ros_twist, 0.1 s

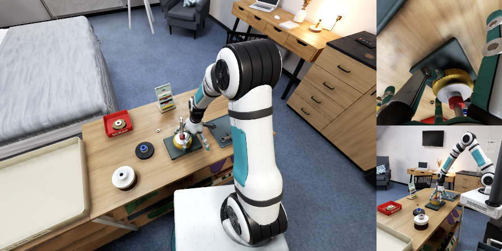R 495 112 51, -4 8 -100, -34 94 9, 111, tips 0 1 141, 111 -36 130, 56 76 144, -58 76 144, -110 -35 130. Base. Head -5 54. Camera 15 181 821, 59 -6 -81, -9 -100 0

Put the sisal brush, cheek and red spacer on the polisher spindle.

twist: {linear: {x: 0.000, y: 0.000, z: 0.000}, angular: {x: 0.00, y: 0.00, z: 0.00}}
gripper: {position: 0.131}
thumb: {thumb_x: 0.000, thumb_y: 0.000, thumb_z: 0.000}
index: {index_x: 0.000, index_y: 0.000, index_z: 0.000}
middle: {middle_x: 0.004, middle_y: 0.010, middle_z: -0.008}
ring: {ring_x: -0.003, ring_y: 0.010, ring_z: -0.003}
little: {little_x: 0.000, little_y: 0.000, little_z: 0.000}
cmd_vel: {linear: {x: 0.000, y: 0.000}, angular: {z: 0.00}}
head: {pan: 0.00, tilt: 0.00}
